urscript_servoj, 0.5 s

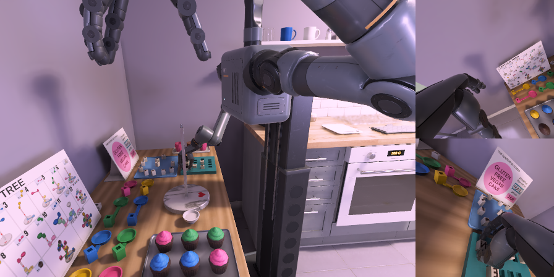R joints -34 63 -41 124 -28 -58 106, 278 -307 38, 0 0 -100, 87 -50 0, 10, tips 16 28 123, 25 64 125, 6 45 63, -14 43 56. L joints -23 81 66 122 95 -97 20, 391 464 571, 0 0 -100, -100 0 0, 96, tips 17 13 122, 29 -106 123, 6 -107 125, -18 -107 121. Torso joints 790. Base. Camera 395 752 549, -21 -93 -31, -97 23 -3
servoj([-0.5982, 1.0966, -0.7128, 2.1702, -0.4934, -1.0161, 1.8471]) # right
rq_move(229) # right
set_thumb([0.016, 0.028, 0.123]) # right
set_index([0.025, 0.064, 0.125]) # right
set_middle([0.006, 0.045, 0.063]) # right
set_ring([-0.014, 0.043, 0.056]) # right
servoj([-0.3982, 1.4178, 1.1605, 2.1273, 1.6528, -1.6885, 0.3526]) # left
rq_move(0) # left
set_thumb([0.017, 0.013, 0.122]) # left
set_index([0.029, -0.106, 0.123]) # left
set_middle([0.006, -0.107, 0.125]) # left
set_ring([-0.018, -0.107, 0.121]) # left
set_torso([0.790])
set_base([0.000, 0.000, 0.0000])

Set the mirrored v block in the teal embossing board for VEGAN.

servoj([-0.6288, 1.1422, -0.6771, 2.2405, -0.4635, -1.0334, 1.8303]) # right
rq_move(213) # right
set_thumb([0.017, 0.024, 0.123]) # right
set_index([0.026, 0.069, 0.125]) # right
set_middle([0.006, 0.044, 0.074]) # right
set_ring([-0.013, 0.040, 0.066]) # right
set_base([0.000, 0.000, 0.0001])
